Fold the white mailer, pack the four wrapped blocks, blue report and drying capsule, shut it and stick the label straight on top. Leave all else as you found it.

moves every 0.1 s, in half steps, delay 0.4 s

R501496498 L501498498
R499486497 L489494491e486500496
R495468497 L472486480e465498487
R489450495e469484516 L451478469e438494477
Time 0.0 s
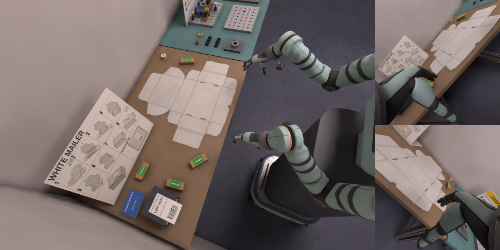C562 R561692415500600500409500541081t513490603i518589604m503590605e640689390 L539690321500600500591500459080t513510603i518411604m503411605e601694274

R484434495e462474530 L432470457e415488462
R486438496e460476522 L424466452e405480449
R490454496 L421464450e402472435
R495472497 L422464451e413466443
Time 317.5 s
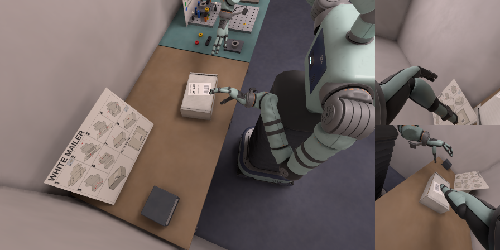C562 R524681453502600503450504413025t547587562i522620582m504629585e595616503 L512678371411544509544590496080t513511603i518412604m503411606e582706299

hold
hold
hold
hold
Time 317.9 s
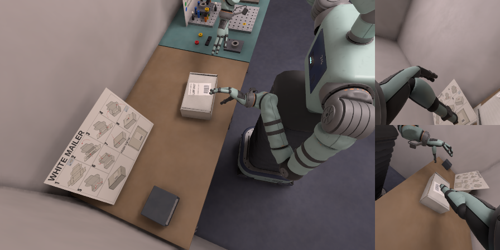C562 R524681453502600503450504413025t547587562i522620582m504629585e595616503 L512678371411544509544590496080t513511603i518412604m503411606e582706298

hold
hold
hold
hold
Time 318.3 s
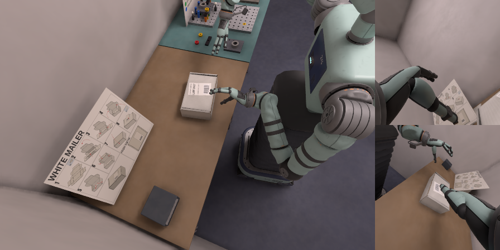C562 R524681453502600503450504413025t547587562i522620582m504629585e595616503 L513678371411544509544590496080t513511603i518412604m503411606e582706298

done
